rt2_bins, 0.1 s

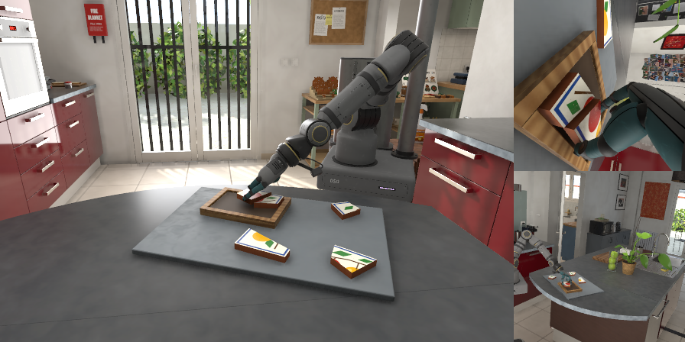R 467 -206 48, -13 -63 -76, 98 -20 0, 36, tips 13 6 105, 13 71 106, 5 38 53. Base. Camera 1204 88 401, -88 -34 -35, -36 93 1

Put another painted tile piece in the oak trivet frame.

0 127 130 128 128 128 128 188 128 128 128 128 128 128 128 128 128 128 128 128
